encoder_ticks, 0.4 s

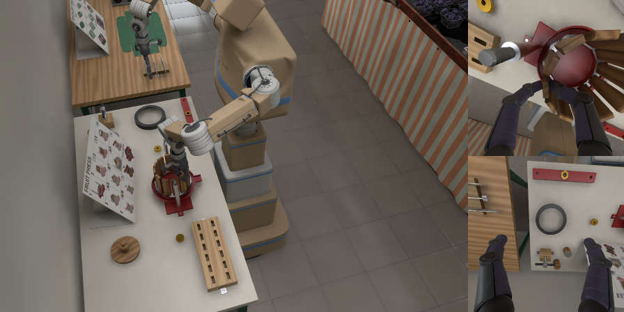R joints 118 45 -128 106 -68 14 58, 380 -350 314, 0 0 -100, 0 100 0, 126, tips 0 -74 146, 0 74 147. L joints 83 25 -115 96 -64 -10 -79, 352 219 149, -1 2 -100, 50 -87 -3, 5, tips 0 11 145, 0 -10 146. Torso joints 662. Base. Camera 456 1266 1537, -20 -61 -77, -96 29 1
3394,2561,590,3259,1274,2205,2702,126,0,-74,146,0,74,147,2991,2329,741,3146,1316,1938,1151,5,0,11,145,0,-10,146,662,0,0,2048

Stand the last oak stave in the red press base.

3394,2561,590,3259,1274,2205,2703,126,0,-74,146,0,74,147,2998,2333,744,3156,1310,1940,1157,15,0,17,146,0,-16,147,662,0,0,2048
